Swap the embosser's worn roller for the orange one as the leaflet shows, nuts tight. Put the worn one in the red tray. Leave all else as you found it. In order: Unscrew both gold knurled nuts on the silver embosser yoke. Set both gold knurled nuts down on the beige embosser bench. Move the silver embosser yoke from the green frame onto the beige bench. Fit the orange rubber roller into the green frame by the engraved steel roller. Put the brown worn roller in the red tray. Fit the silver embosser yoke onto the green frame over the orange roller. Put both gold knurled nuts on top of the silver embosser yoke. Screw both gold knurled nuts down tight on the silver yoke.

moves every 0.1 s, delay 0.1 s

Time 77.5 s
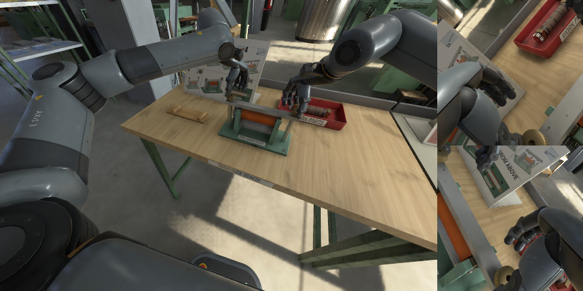C548 R558569356500600499490501600061t515502623i527580625m506580624r484580621e615538263 L517569384499600500431500428047t511484623i527420625m506420625r484420621e424539321

R507498483t503512499 L507501483t506501501
R516497480t499501500 L502500480t504506501
R513497487t497496500 L494501483t503509501
R505499496 L487501490t500510501
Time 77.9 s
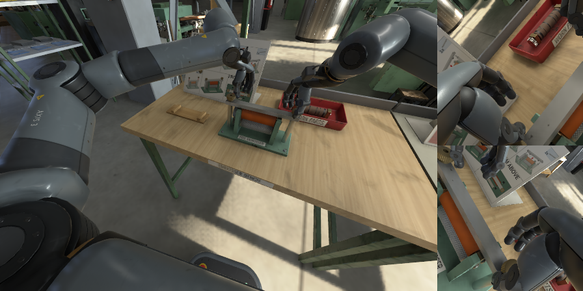C548 R560569350500600500491500600045t520519623i527580625m506580624r484580621e617538258 L520570378500600500431500428040t520477623i527420625m506420625r484420621e424538320

L484501500t499509500
L484501505t497508500
L483499498t494506500e486496492
R499500500 L483498490t493503500e483494490
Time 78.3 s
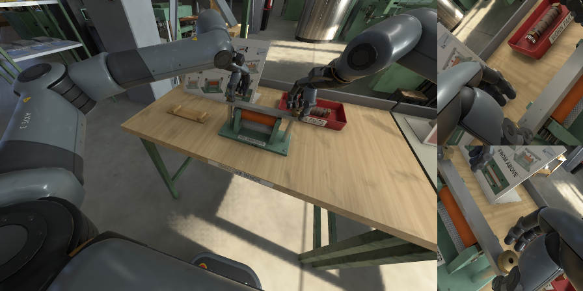C548 R561569349500600500491500600049t517514623i527580625m506580624r484580621e618538257 L516570376500600500431500427051t524488624i527420625m506420625r484420621e419539318

L489498490t494500500
Lt498498500
Lt499497500
R502500500 L502500500t501497500
